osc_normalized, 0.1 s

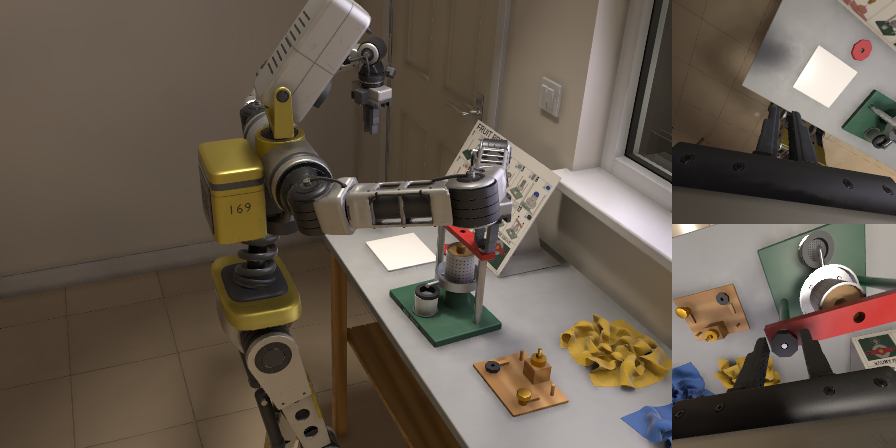R 448 -172 237, 0 0 -100, -2 100 0, 38. L 370 335 322, 0 0 -100, 33 -94 0, 12. Base. Camera -305 -1435 1074, 27 83 -48, 95 -31 -1

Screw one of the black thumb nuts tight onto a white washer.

[0.001, -0.001, -0.002, 0.001, -0.001, 0.292, 0.31, 0.000, 0.000, 0.000, 0.000, 0.000, 0.000, 0.77, 0.000, 0.000, 0.000]
